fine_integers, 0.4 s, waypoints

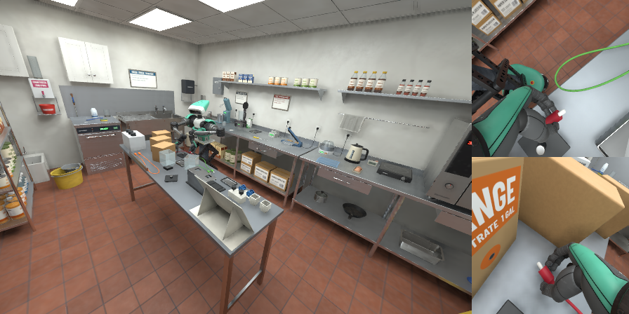R 460 99 877, 14 16 -98, 31 -94 -11, 30, tips 15 24 125, 24 70 126, 7 68 124, -10 40 66, -21 39 60. L 377 309 929, 61 6 -79, 79 -12 60, 16, tips 15 -31 124, 24 -62 126, 7 -62 124, -10 -43 56, -22 -42 51. Base. Camera 1372 1922 1679, -68 -62 -38, -70 71 9
46003,9903,87696,-29593,-4568,-2529,3008,1479,2374,12458,2359,6962,12556,658,6802,12395,-976,4004,6609,-2146,3915,5962,37738,30851,92904,19672,17767,7313,1614,1471,-3054,12436,2355,-6157,12577,683,-6180,12447,-994,-4290,5611,-2195,-4162,5079,0,0,0

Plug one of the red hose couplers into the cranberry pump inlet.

45971,10039,87852,-29562,-4566,-2491,3101,1475,2380,12454,2355,6952,12561,643,7012,12543,-1012,4025,6563,-2112,3887,5986,37768,30885,92875,19674,17776,7299,129,1868,-5155,11835,2187,-5116,12251,591,-5127,11966,-1016,-4230,5597,-2125,-4086,5145,-7,1,0
